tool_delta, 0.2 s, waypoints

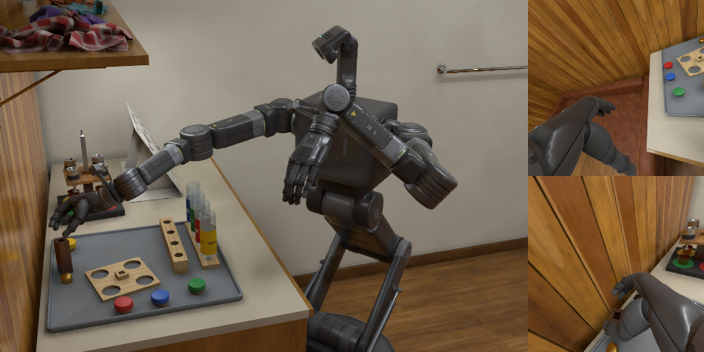R -534 702 1328, -54 64 -54, -71 0 70, 48, tips 15 16 124, 24 78 126, 6 79 126, -10 40 66, -21 39 60. L 96 531 1215, 0 100 0, 59 -1 81, 96, tips 15 12 123, 21 -106 124, 4 -106 125, -13 -107 122, -28 -104 102. Base. Camera 1665, 1 38 93, 100 -1 0

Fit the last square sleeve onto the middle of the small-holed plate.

R500500502500500500500t500499500i500501500m500500500r500500500l500500499 L500500500500500500500 B500500500
